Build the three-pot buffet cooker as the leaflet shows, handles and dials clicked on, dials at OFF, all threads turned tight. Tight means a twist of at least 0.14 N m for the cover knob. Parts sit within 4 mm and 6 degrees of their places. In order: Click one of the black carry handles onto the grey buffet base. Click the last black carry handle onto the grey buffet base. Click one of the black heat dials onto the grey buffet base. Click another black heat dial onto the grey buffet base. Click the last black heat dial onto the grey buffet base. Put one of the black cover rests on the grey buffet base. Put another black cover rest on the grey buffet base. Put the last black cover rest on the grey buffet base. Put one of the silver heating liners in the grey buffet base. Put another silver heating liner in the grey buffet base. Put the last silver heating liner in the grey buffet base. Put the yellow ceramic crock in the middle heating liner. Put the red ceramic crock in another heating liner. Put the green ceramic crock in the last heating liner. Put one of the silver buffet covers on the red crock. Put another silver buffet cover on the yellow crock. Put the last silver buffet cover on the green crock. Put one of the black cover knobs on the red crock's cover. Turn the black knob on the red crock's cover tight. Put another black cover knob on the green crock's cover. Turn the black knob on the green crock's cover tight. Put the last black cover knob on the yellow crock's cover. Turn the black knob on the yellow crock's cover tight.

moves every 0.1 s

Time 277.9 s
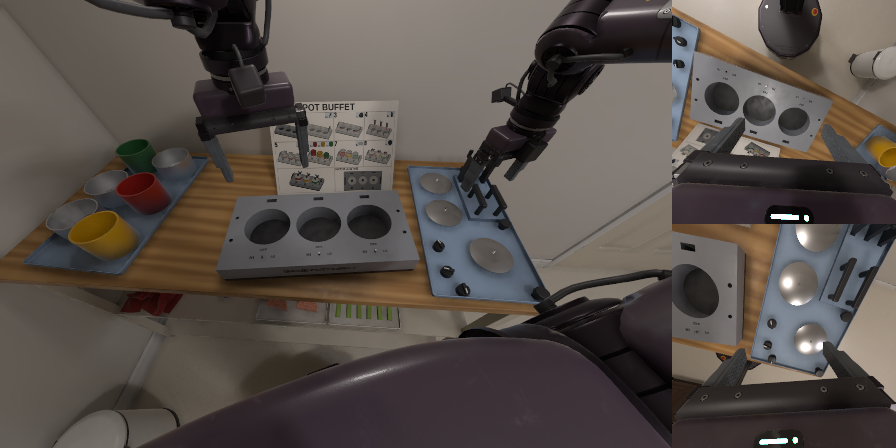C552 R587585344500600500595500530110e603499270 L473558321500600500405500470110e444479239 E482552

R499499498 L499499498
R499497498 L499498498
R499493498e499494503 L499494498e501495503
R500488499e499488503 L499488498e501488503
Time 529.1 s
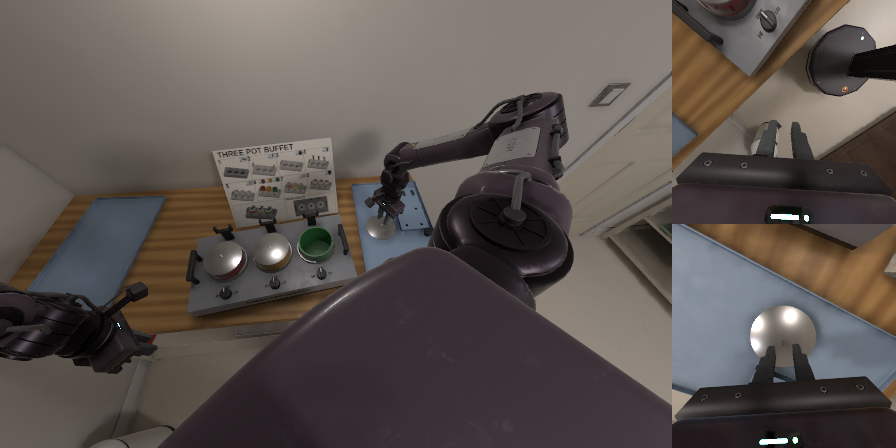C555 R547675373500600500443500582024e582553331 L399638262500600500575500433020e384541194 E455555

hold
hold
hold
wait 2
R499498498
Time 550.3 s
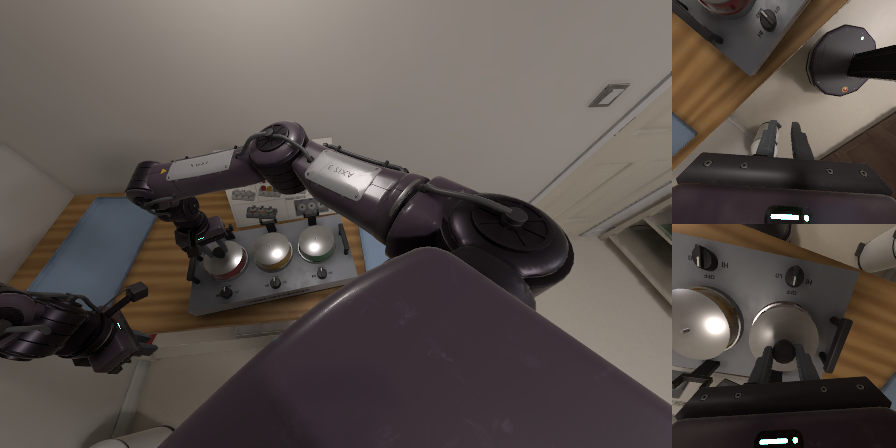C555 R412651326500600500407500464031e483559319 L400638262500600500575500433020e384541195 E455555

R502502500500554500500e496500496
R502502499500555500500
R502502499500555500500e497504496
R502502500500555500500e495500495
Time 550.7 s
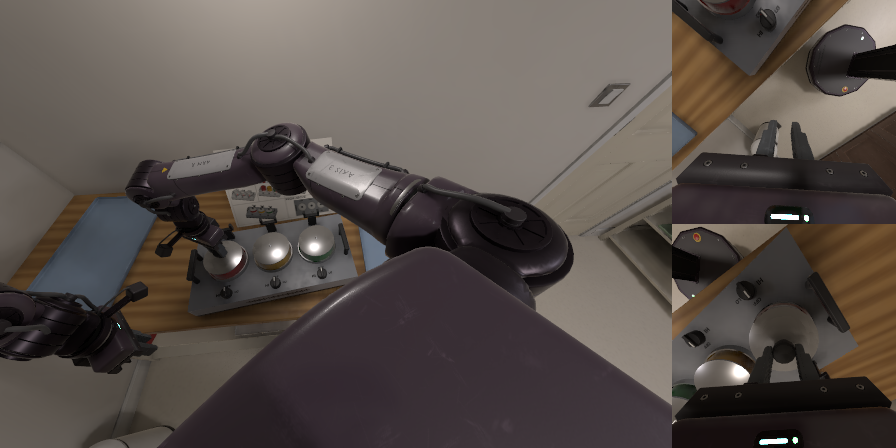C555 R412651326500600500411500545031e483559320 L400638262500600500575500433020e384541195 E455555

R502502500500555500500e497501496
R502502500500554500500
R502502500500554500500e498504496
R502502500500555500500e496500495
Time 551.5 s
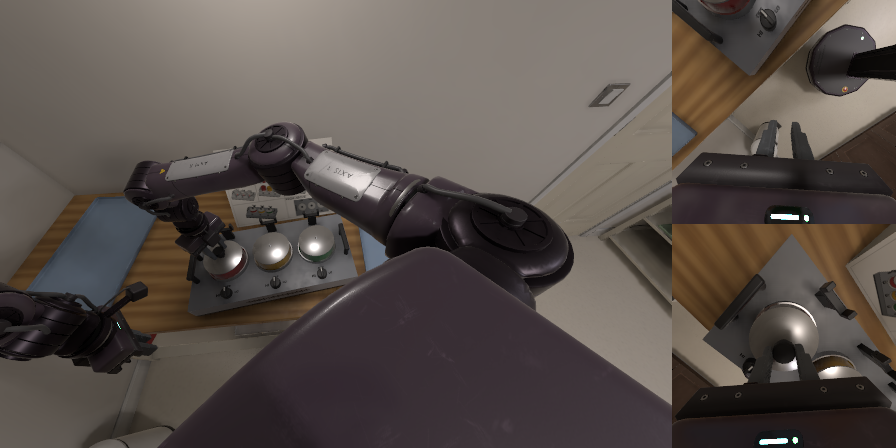C555 R412651326500600500554500584031e482558319 L400637262500600500575500433020e384541195 E455555

R502502500500540501500
R502502500500527500512
R502502500500514500500
hold
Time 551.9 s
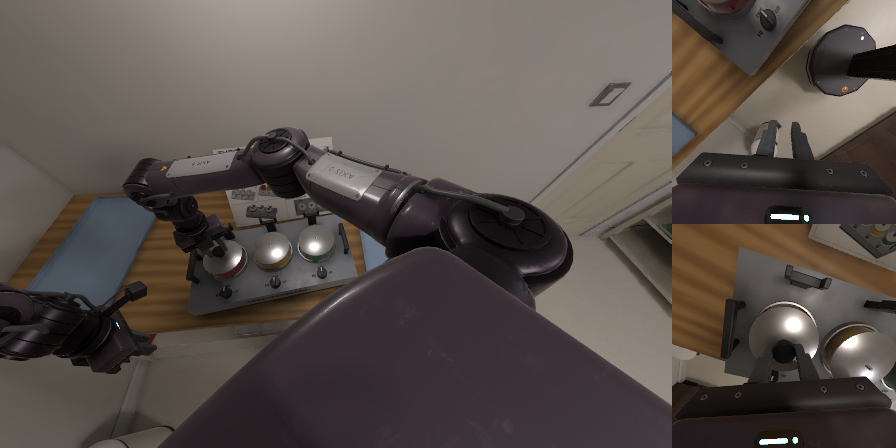C555 R412651326500600500584499554032e482560319 L400637262500600500575500433020e384540195 E455555

hold
hold
hold
hold
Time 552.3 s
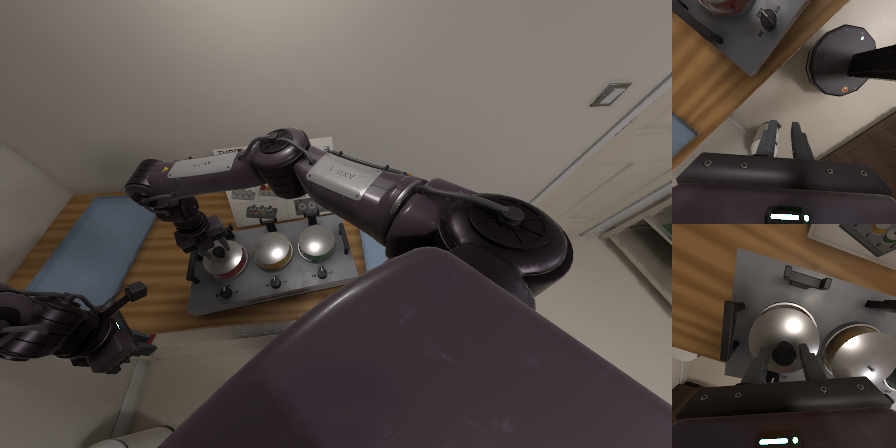C555 R413651326500600500585500553043e483560319 L400637261500600500575500433020e385540194 E455555

hold
R503499499500486500500e495495495
R503500500500471500500
R502499500500460500500
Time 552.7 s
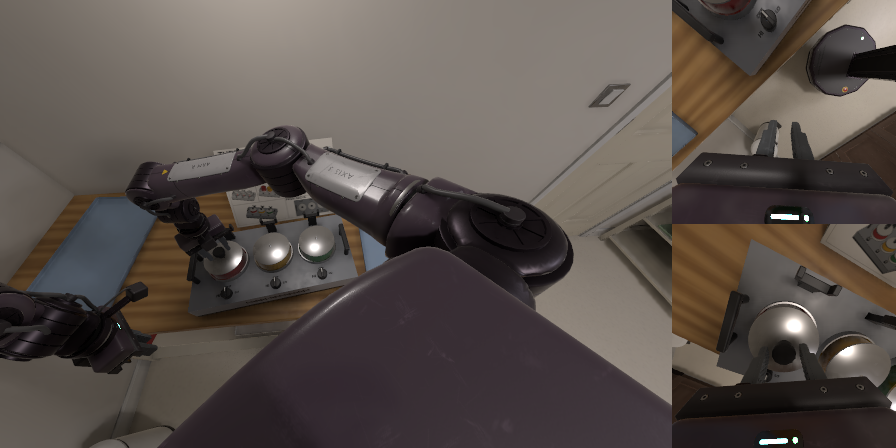C555 R413652326500600500571500571043e483559319 L400638262500600500575500433020e385541195 E455555

R502499499500452500500
R502499499500449500500
R503499500500448500500
R503499500500448500500e494490496
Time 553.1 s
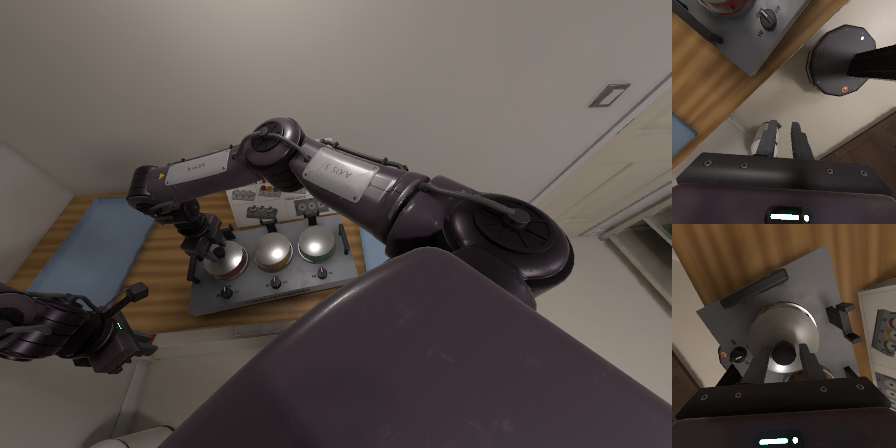C555 R413652326500600500502500600043e482556319 L400638262500600500575500433020e385541195 E455555

R502499500500448500500
R502499500500448500500
R502500499500448500500e495490493
R503500500500449500500
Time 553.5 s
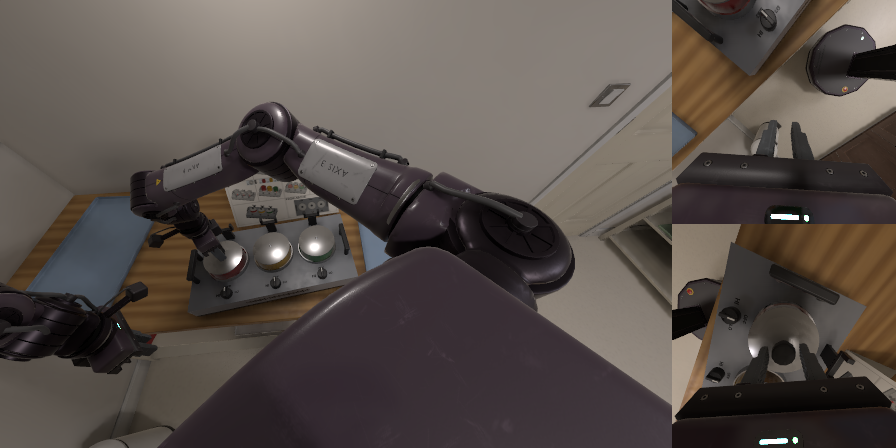C555 R413652326500600500429500570043e481549318 L400637262500600500575500433020e385541195 E455555

R503499500500449500500e497500497
R502499499499448500500e498506497
R503500500499448500500e498504497
R503500500500448500500e498504497
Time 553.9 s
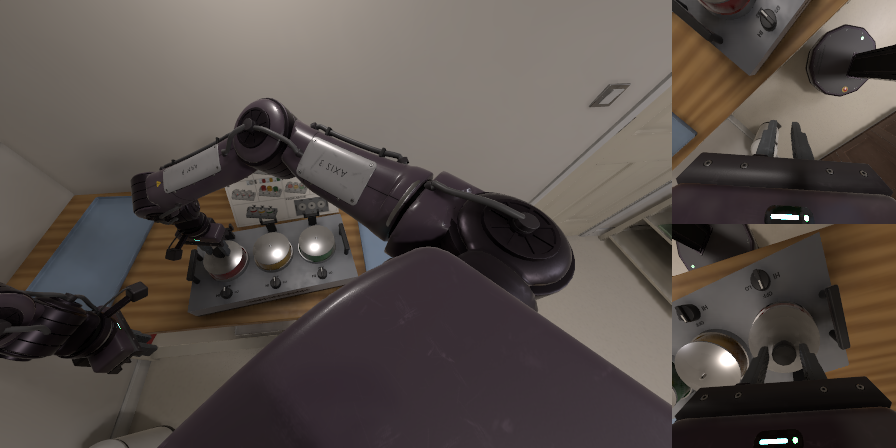C555 R413652326500600500400500497043e480549317 L400637262500600500575500433020e385541195 E455555

R502499500500448500500e497504496
R502500499500448500500e496503496
R502499499500448501500e499502498
R503499499500448500500e498503497
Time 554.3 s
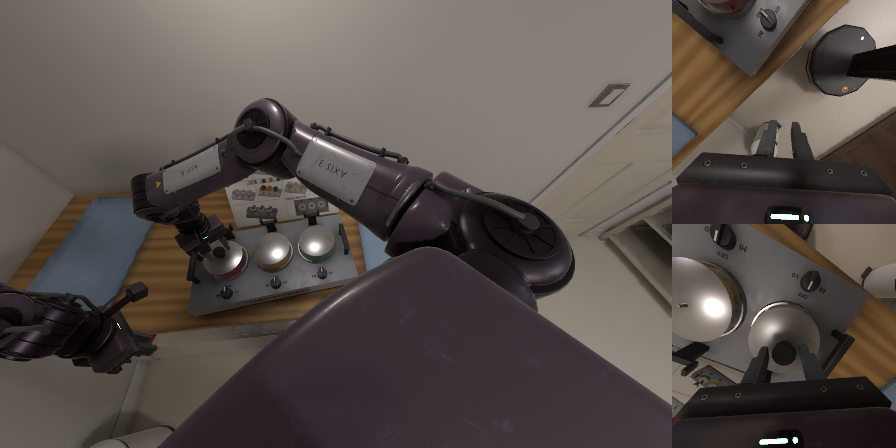C555 R413653326500600500433500426043e481549318 L400638262500600500575500433020e385541195 E455555

R503500500500448500500e498502496
R502499500500448500500e497504497
R502499500500448500500e498505497
R502500500499448500500e496503496
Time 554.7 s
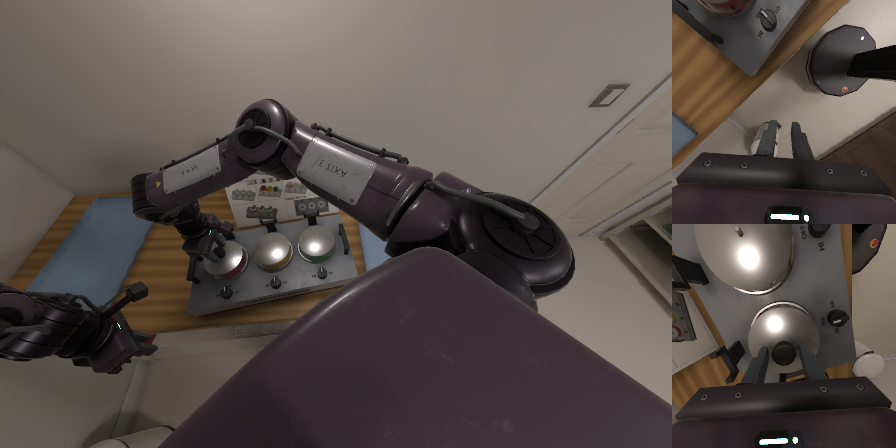C555 R413653326500600500507500400043e481549317 L400638262500600500575500433020e385541195 E455555

R502499500499448500500e496502496
R502499499500449500500e497502496
R503500499500452500500e497503496
R503499500500463500500e498506498
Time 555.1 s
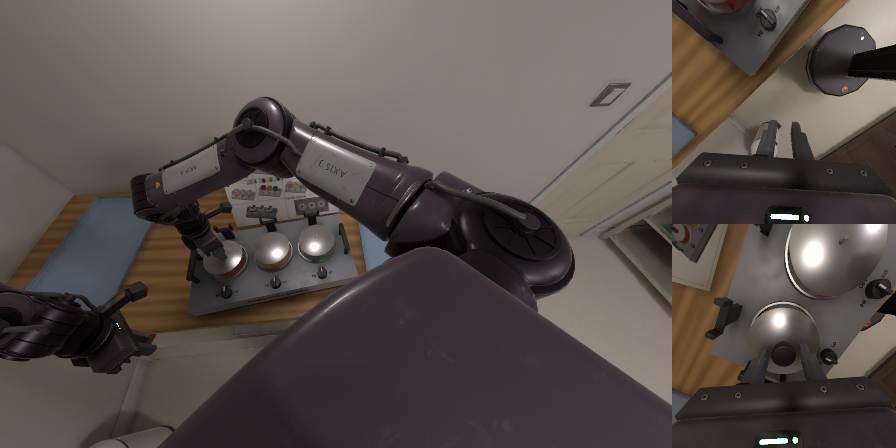C555 R413652326501600500575500434043e480548317 L400637261500600500575500433020e385541195 E455555

R502499500500476501460
R503500499500488500460
R502498500500496500460
R502499500
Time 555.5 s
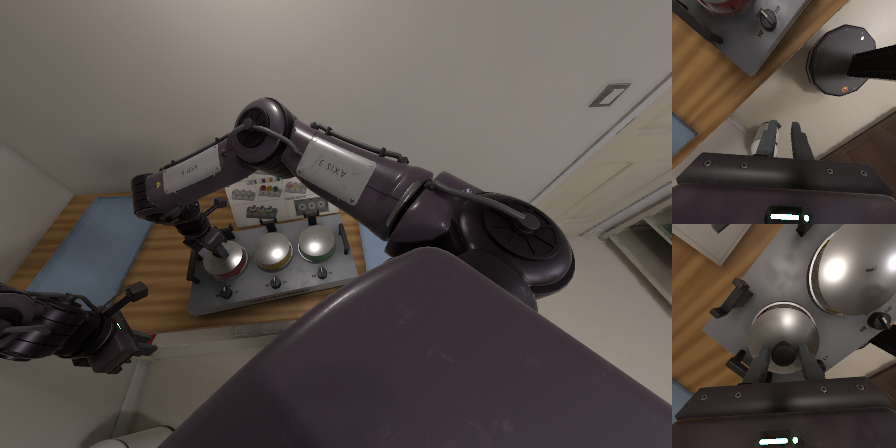C555 R413652326500600500589500454033e480549317 L400637262500600500575500433020e385541195 E455555

R502499500500500500466
hold
R503499499500503500500
R503500499500515500500
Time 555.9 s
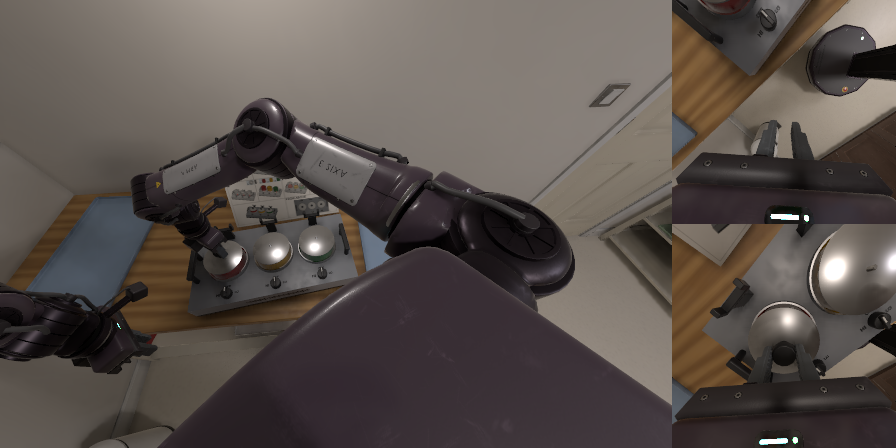C555 R413652326500600500588500452032e480549317 L400637262500600500575500433020e385541195 E455555

R502500500500529500500
R502501500500541500500
R502501500500550501500
R502501500500553501500
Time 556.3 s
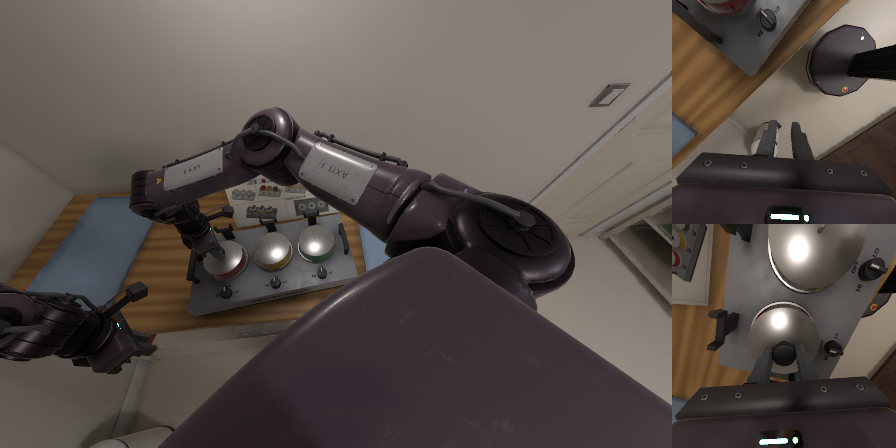C555 R413653326500600500546500411032e481553318 L400637262500600500575500433020e385541195 E455555

R502502500500554500500
R502502500500554500500
R502501500501554500500
R502502500501554500500
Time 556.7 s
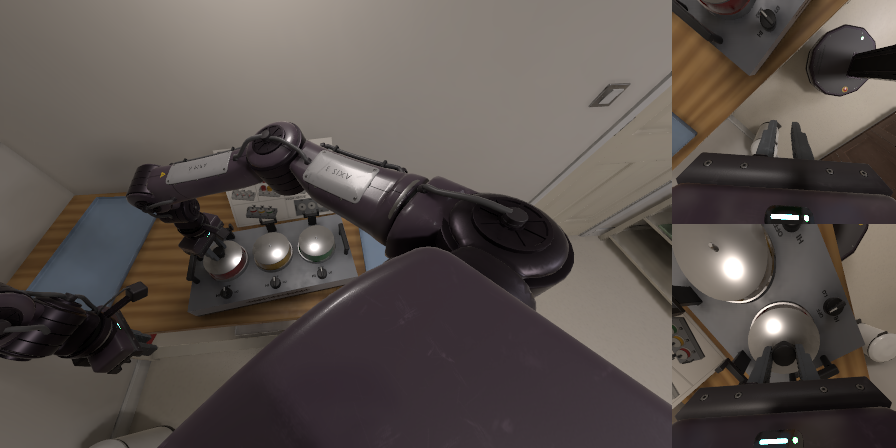C555 R412653326500600500465500406032e482558318 L400637262500600500575500433020e384541195 E455555

R503502500500554500500e500507497
R503502500501554500500e497502496
R503502500501554500500e496501496
R503502500500554500500
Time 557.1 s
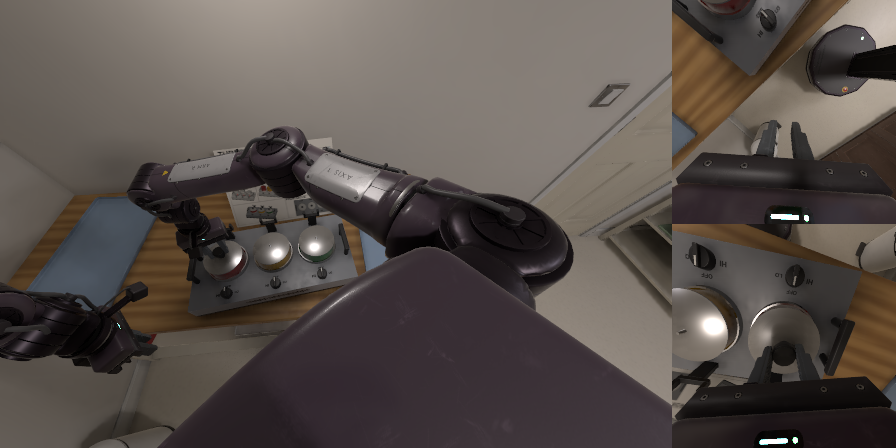C555 R412653326500600500407500463032e482560319 L400638262500600500575500433020e384541195 E455555

R503502500500554500500e495503496
R503502500500554500500e495499496
R503502500500554500500
R503502500500554499500e497504494
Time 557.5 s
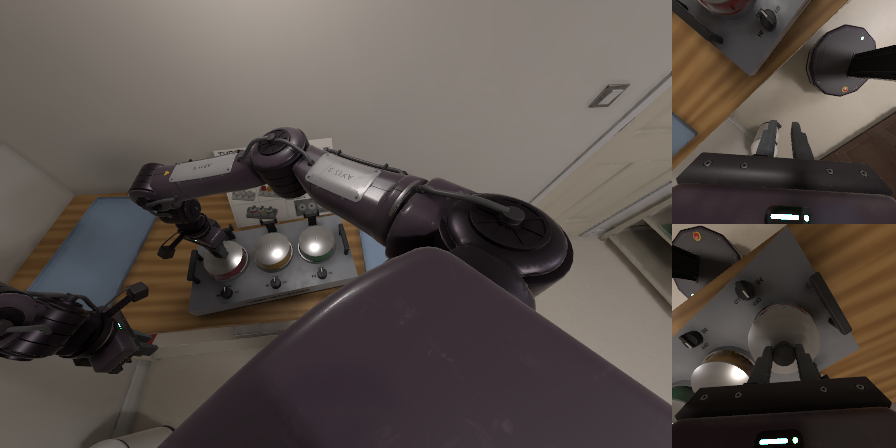C555 R412653326500600500410500544032e483561319 L400638262500600500575500433020e384541195 E455555

R503502500500550499500e494500493
R503502500500531500500
R503502500500511500500
hold
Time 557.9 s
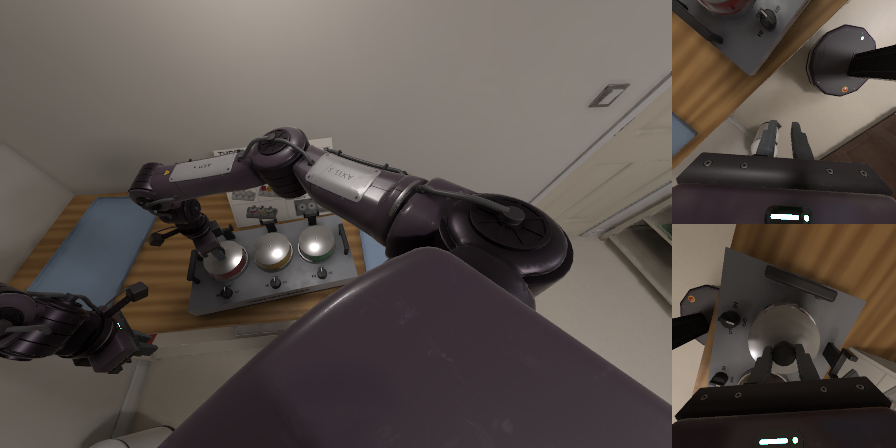C555 R412653326500600500442500581032e483560319 L400638262500600500575500433020e384541195 E455555

hold
R503502500500523500500e496503496
R503502500500546500500
R503502500500553500500e497503496
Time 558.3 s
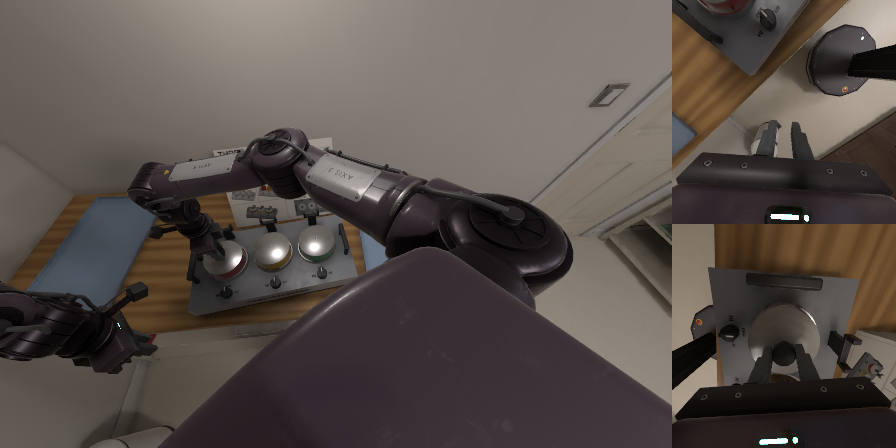C555 R412653326500600500473500596032e483561319 L400638262500600500575500433020e384541195 E455555

R503502500500553500500e494500495
R503502500500553500500e495502495
R503502500500550500500e497502496
R503502500500539500500
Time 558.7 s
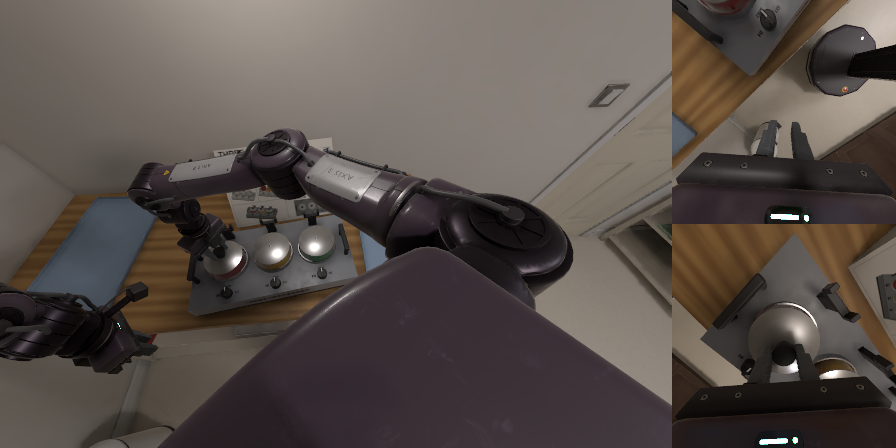C555 R412653326500600500551500586032e482560319 L400638262500600500575500433020e384541195 E455555

R503502500500526500511
R503502500500513500500
R503502500500504500500
hold
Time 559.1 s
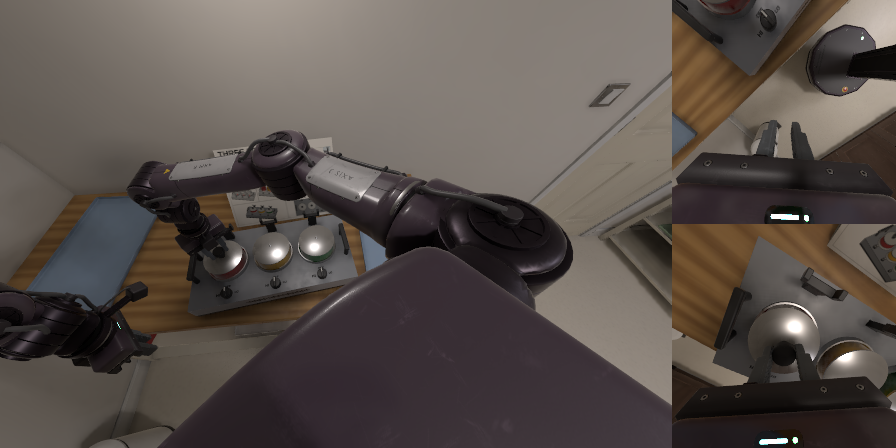C555 R412653326500600500570500571032e483561319 L400637262500600500575500433020e384541195 E455555

hold
hold
R502498499500498500500
R503498499500486500500
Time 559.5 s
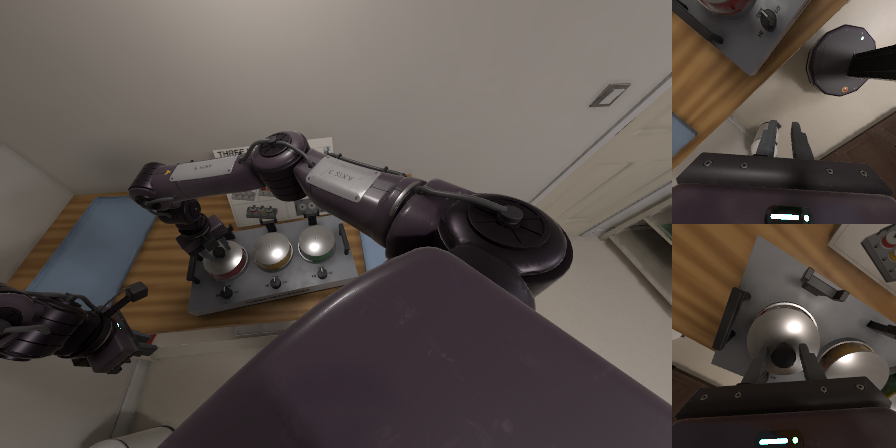C555 R413653326501600500570500572043e483561318 L400637261500600500575500433020e385541194 E455555

R503498499500472500500
R502499500500461500500e497492496
R502499499500452500500
R502498500500449500500
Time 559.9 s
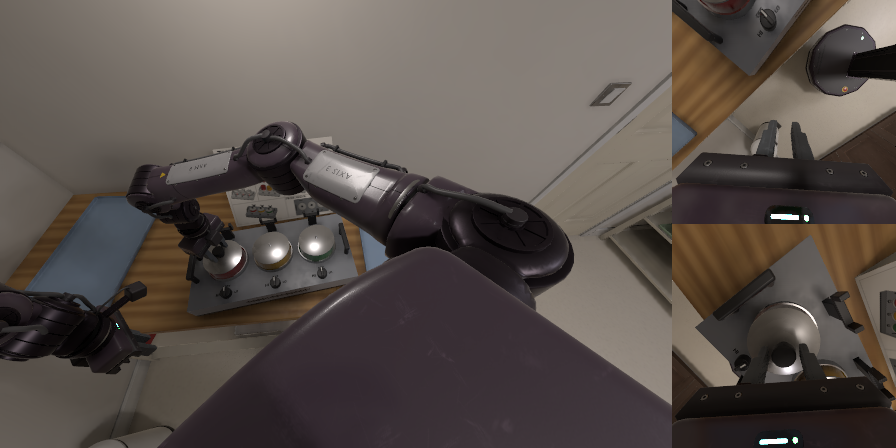C555 R413652326501600500519499598043e482557319 L400637261500600500575500433020e385540194 E455555

R502499499499448500500
R503499499500448500500
R503498500500448501500e495487496
R503499500500448500500
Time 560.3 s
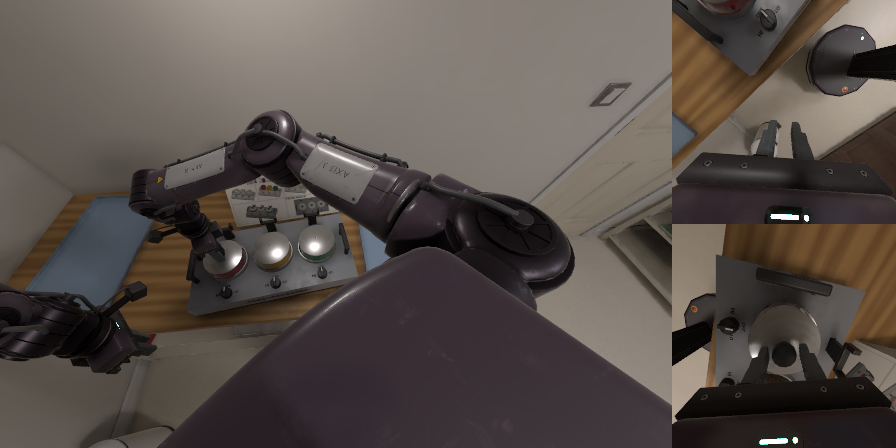C555 R413653326500600500442500582043e481553318 L400637262500600500575500433020e385541195 E455555

R503499500500448500500
R503500499500448500500e497496496
R502499500500448500500e497500496
R502499500500448500500e498505497
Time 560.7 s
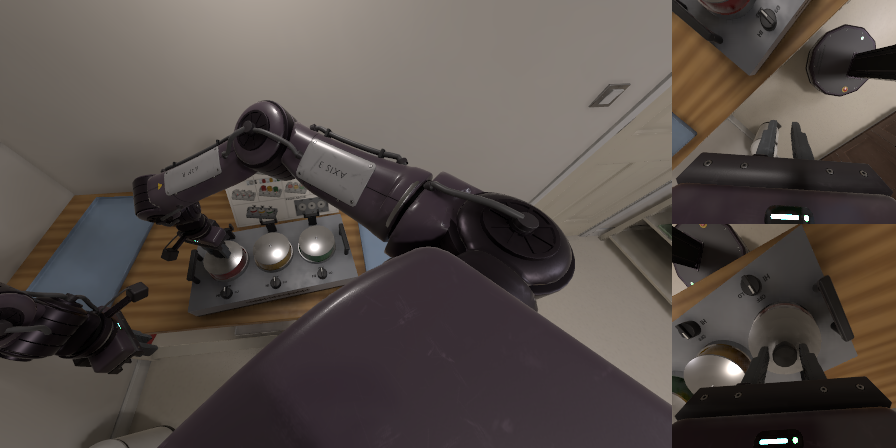C555 R413653326501600500401501514043e480549317 L400638262500600500575500433020e385541195 E455555

R502498500499448500500e497504497
R503499500500449500500e498502497
R502498499500448501500e498501498
R502499499500448500500e498504496
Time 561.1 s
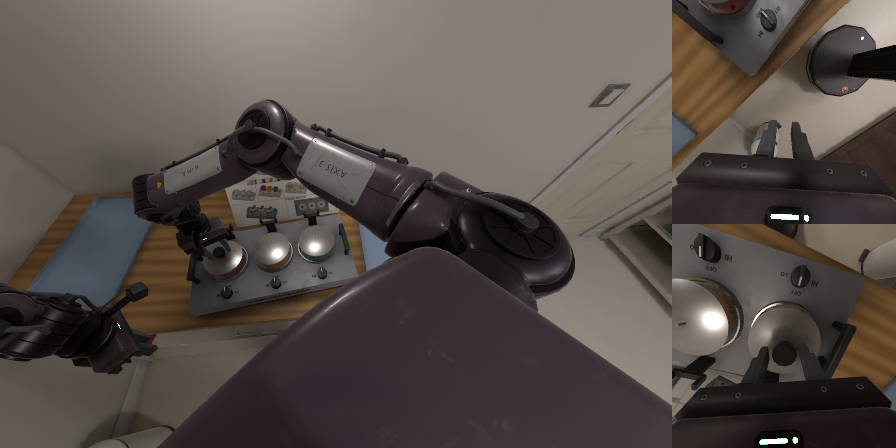C555 R413653326500600500421500438043e481550317 L400638262500600500575500433020e385541195 E455555

R503500500500448500500e498504497
R502499500500448500500e498503497
R502498501500448500500e497501496
R503499499499448500500e497502497
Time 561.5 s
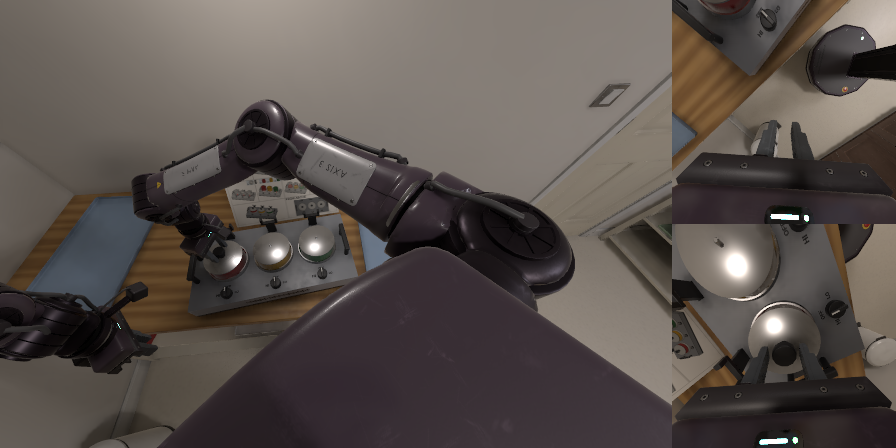C555 R413653326500600501490501401043e480549317 L400638262500600500575500433020e385541195 E455555

R502499499499448500500e498504496
R502499499500448500500e497504496
R502499499500448500500e497502496
R503499500500449500500e499503497
